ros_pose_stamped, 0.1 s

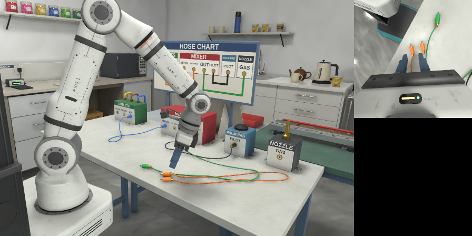R 312 -241 72, -15 30 -94, 90 43 0, 30. Base. Camera -392 -636 450, 85 46 -27, 49 -87 2
pose: {position: {x: 0.3123, y: -0.2410, z: 0.0721}, orientation: {x: -0.524, y: -0.835, z: -0.088, w: 0.144}}
gripper: {position: 0.0296}
base: {forward: 0.0000, left: 0.0000, turn_left: 0.000}

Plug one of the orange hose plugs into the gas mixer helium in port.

pose: {position: {x: 0.3071, y: -0.2386, z: 0.0585}, orientation: {x: -0.516, y: -0.838, z: -0.089, w: 0.151}}
base: {forward: 0.0001, left: 0.0000, turn_left: 0.000}
